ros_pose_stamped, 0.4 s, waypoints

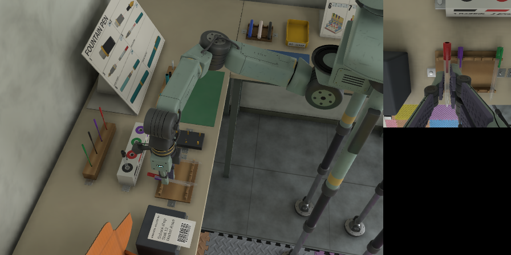R 580 413 863, 0 0 -100, 20 -98 0, 8. Camera 273 958 1865, 24 -58 -78, -93 -38 0
pose: {position: {x: 0.5804, y: 0.4134, z: 0.8634}, orientation: {x: -0.995, y: -0.100, z: -0.001, w: 0.001}}
gripper: {position: 0.0080}

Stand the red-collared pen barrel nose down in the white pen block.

pose: {position: {x: 0.6258, y: 0.3825, z: 0.9083}, orientation: {x: -0.964, y: -0.097, z: -0.245, w: 0.026}}
gripper: {position: 0.0001}
